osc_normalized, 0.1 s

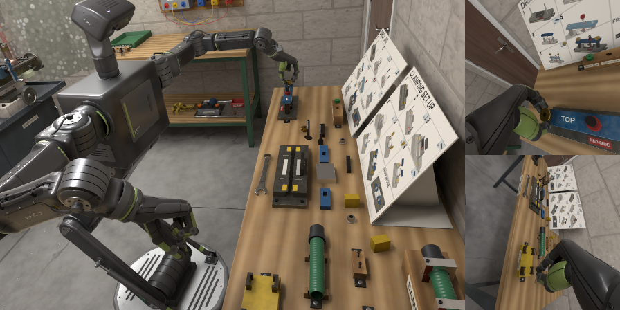R 451 -449 202, 35 -20 -91, 40 91 -4, 0, tips 14 37 123, 18 48 125, 6 44 68, -10 41 60, -22 40 55. L 422 603 103, -1 0 -100, -72 -69 1, 23, tips 15 -28 124, 24 -66 125, 7 -65 125, -10 -43 56, -22 -42 51. Base. Camera 748 -837 703, -34 77 -54, 94 33 -12

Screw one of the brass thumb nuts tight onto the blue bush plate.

[0.000, 0.000, 0.000, 0.000, 0.000, 0.000, 1.00, 0.000, 0.000, 0.000, 0.000, 0.000, 0.000, 0.000, 0.000, 0.000, 0.000, 0.000, 0.000, 0.000, 0.000, 0.000, -0.001, 0.002, -0.001, -0.002, -0.001, -0.259, 0.85, 0.001, -0.010, -0.003, 0.000, 0.000, 0.000, 0.000, 0.006, -0.003, 0.000, 0.000, 0.000, 0.000, 0.000, 0.000, 0.000, 0.000, 0.000]
